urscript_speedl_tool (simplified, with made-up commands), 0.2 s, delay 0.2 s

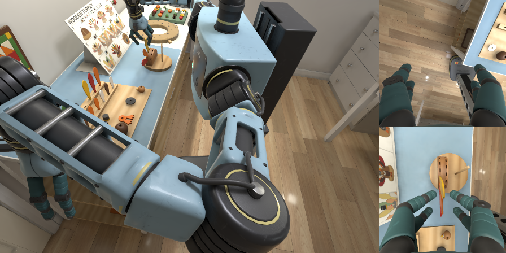R -190 512 1003, 14 96 25, 98 -10 -14, 23, tips 19 -19 130, 19 21 131, -19 29 131, -19 -29 131. L -210 395 187, 0 100 0, -11 0 99, 112, tips 19 66 131, 19 -66 131, -19 -66 131, -19 66 131. Base. Camera 1468, 6 75 65, 100 -8 0

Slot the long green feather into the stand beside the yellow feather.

right: speedl(in_tool([-0.198, -0.061, -0.076, 0.07, -0.19, 0.05]), a=5)
right: rq_move(187)
right: set_thumb([0.000, 0.000, 0.000])
right: set_index([0.000, 0.000, 0.000])
right: set_middle([0.000, 0.000, 0.000])
right: set_ring([0.000, 0.000, 0.000])
left: speedl(in_tool([0.000, 0.000, 0.000, 0.00, 0.00, 0.00]), a=5)
left: rq_move(0)
left: set_thumb([0.000, 0.000, 0.000])
left: set_index([0.000, 0.000, 0.000])
left: set_middle([0.000, 0.000, 0.000])
left: set_ring([0.000, 0.000, 0.000])
set_base([0.000, 0.000, 0.00])
